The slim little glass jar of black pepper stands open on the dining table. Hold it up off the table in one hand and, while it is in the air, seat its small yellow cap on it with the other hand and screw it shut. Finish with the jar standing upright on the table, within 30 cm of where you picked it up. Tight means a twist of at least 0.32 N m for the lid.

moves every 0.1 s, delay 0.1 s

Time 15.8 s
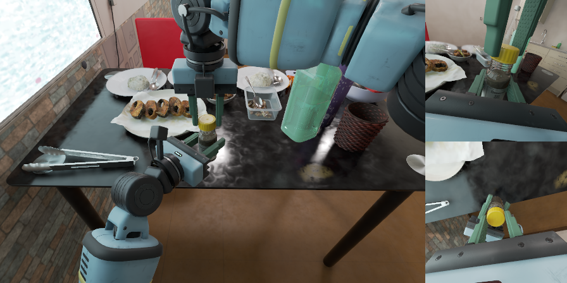C543 R498572342500600500600500499038e558522293 L503587348562508578578500437041e453621241

R500505500
R500505500
R500504500500506500500
R500502500500517501500
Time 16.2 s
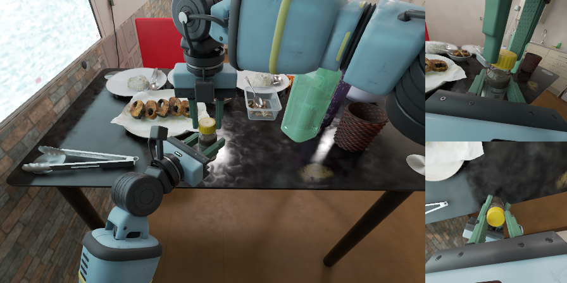C543 R498574342500600500600500499038e558523293 L503587348562508578578500437041e453621241

R500501500500531500500
R500501500500544500500
R499501500501552500500 L500499500
R500501500501554500500
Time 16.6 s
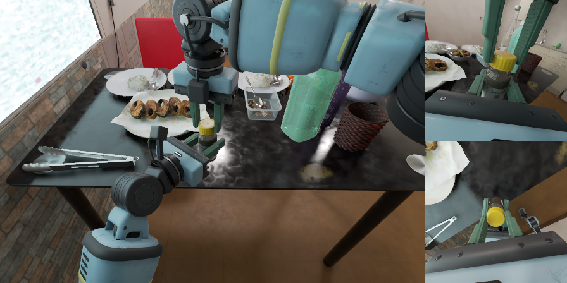C543 R498575342500600500585500447038e559522293 L503587348563509578578500437041e453621241

R500501500500555500500
R500501500500555500500
R500501500501554500500
R500501500501554500500e497492498
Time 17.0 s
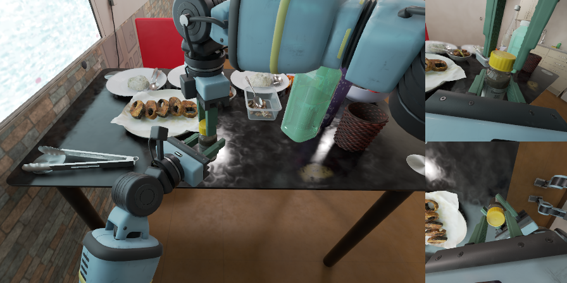C543 R498575342500600500519500402038e558521293 L503587348563508578578500437041e453621240

R500501501500555500500
R500501501500555500500
R500501500501554499500
R501501500501554499500
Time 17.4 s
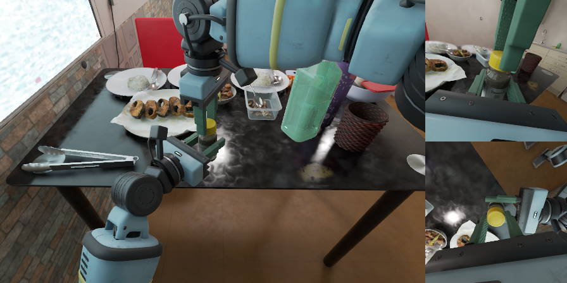C543 R498575342499600500449500414038e557518292 L503587348563508578578500437041e453621241

R501501500500555500500
R501501500500555500500
R501501500500554499500e494492497
R500501500500554499500
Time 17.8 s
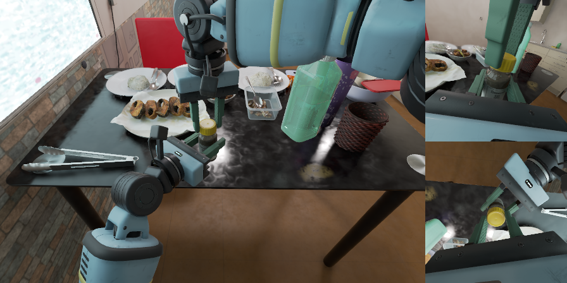C543 R498575343499600500401499489038e556515291 L503587348563508578578500437041e453621241

R500501499500555499500
R501501499500555500500
R501501499500553500500
R501501499500551499500
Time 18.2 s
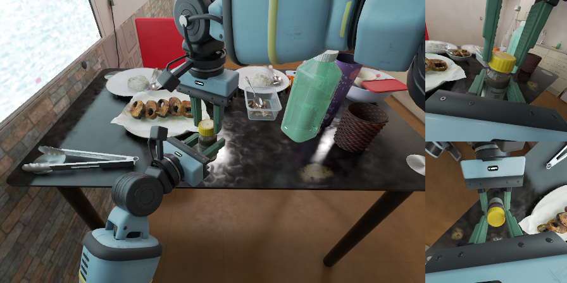C543 R498576343500600500418500557038e555513290 L503587348563508578578500437041e453621241

R500501499500546499500
R501501499500538500500
R501501499500530500500
R500501500500525499500e499502500 L500499500500499501500
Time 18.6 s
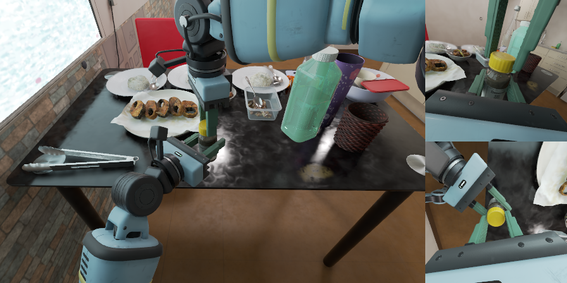C543 R499576342500600500472500596038e554511289 L503587348563508577578500437041e453621241

R500501500499520499500
R500501500499518500500
R500500500500514500500
hold
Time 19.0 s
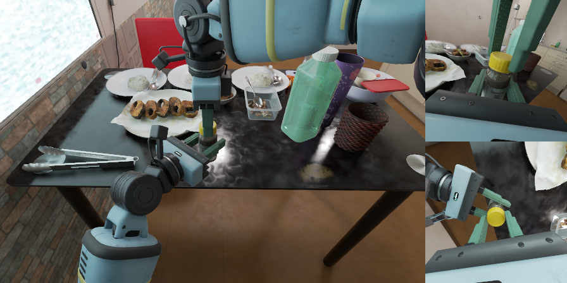C543 R499576342500600500502500600038e554511289 L503587348564509577577500436041e453621241

hold
hold
R500501500500502501524
hold
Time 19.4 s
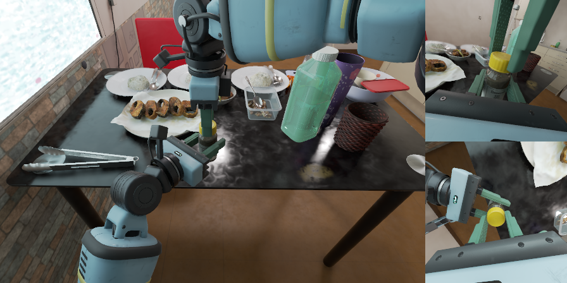C543 R499576342500600500506500600038e554511289 L503587348564509577577500436041e452621241

hold
hold
R500495500 L499505500
R500486500 L500511501
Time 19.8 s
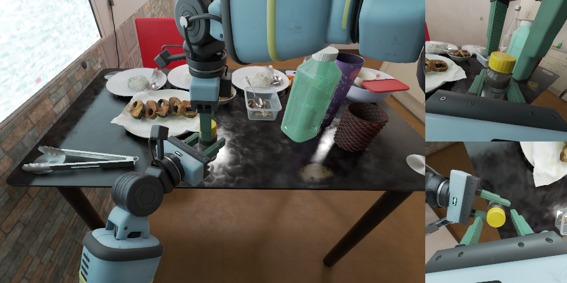C543 R499575342500600500508500600062e554511289 L503588348562509578578500438041e453621240

R505478499 L500518502
R513474497 L500524504
R522477494 L500525506
R528484492 L500524507e490502500
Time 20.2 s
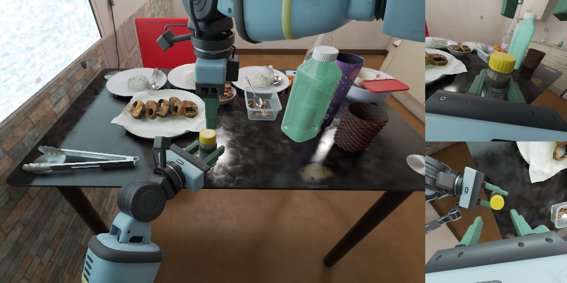C543 R502566341500600500508500600062e557507287 L503596350562509578578500437041e452622239

R531490491e533491496 L500520505e490501500
R529492492e533495496 L500514502e494501499
R524494493 L500508500e497501498
R516496495 L500504500e498500499
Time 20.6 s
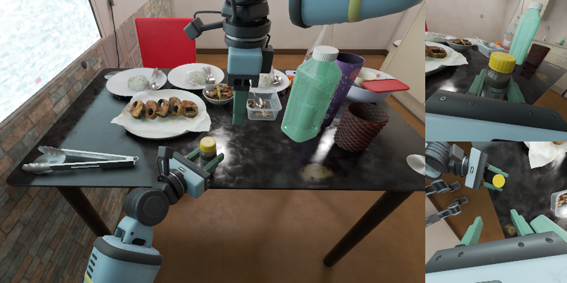C543 R516561338500600500508500600062e573501284 L503604351562509578578500437041e448622238

R509498497 L500502500
hold
hold
hold
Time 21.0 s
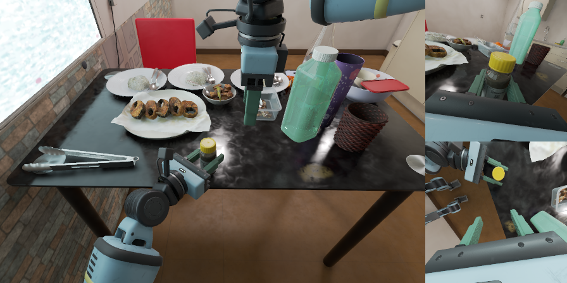C542 R519561337500600500508500600062e575500284 L503604351562509578578500437041e448623238

hold
hold
L500500500
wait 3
L500500500500500500531
hold
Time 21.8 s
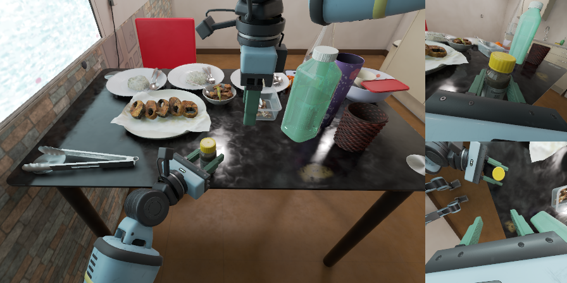C543 R518561337500600500508500600062e575500284 L503604351562509578578500437041e448623238

hold
hold
hold
hold
L497500497
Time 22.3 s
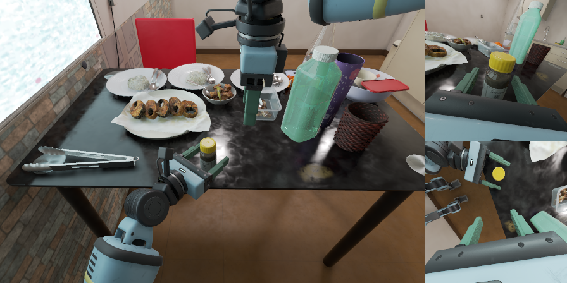C543 R518561337500600500508500600062e575500284 L503604351562509578578500437072e448623238

L491499489
L484496480
L478489473
L476483471
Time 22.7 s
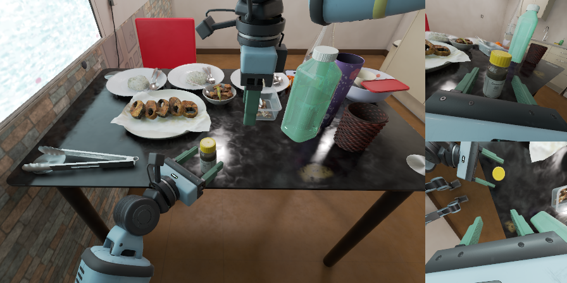C543 R518561337500600500508500600062e575500284 L498602345562509578578500437072e446624234

L480479474
L485479481
L490483488
L494489493e495500499
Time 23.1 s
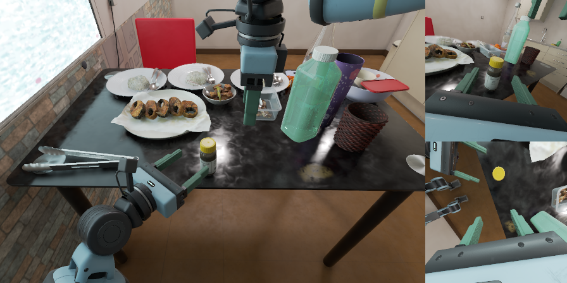C542 R518561337500600500508500600062e575500284 L490594335562509578578500438072e442626226

L497495497
hold
hold
hold
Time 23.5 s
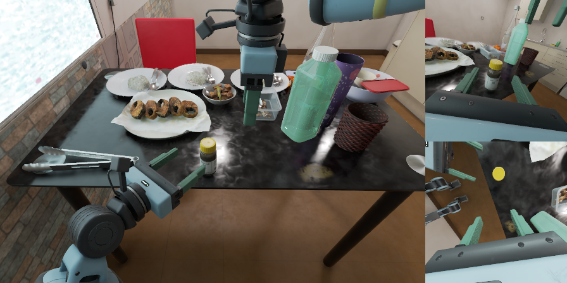C543 R518561337500600500508500600062e575500284 L489592334562509578578500438072e441626226

hold
hold
hold
hold
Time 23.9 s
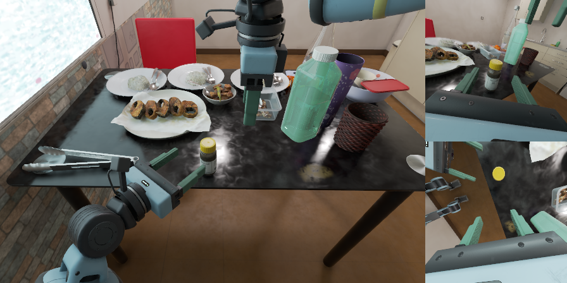C543 R518561337500600500508500600062e575500284 L489592334562509578578500438072e441626226

hold
hold
hold
hold
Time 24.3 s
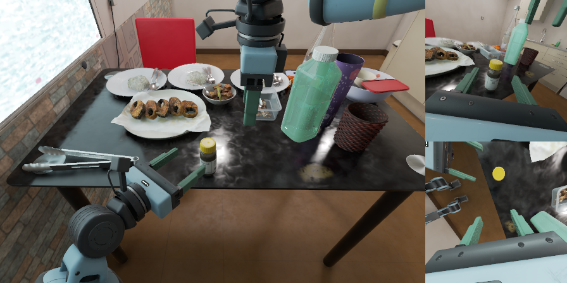C543 R518561337500600500508500600062e575500284 L489592334562509578578500438072e441626226

done
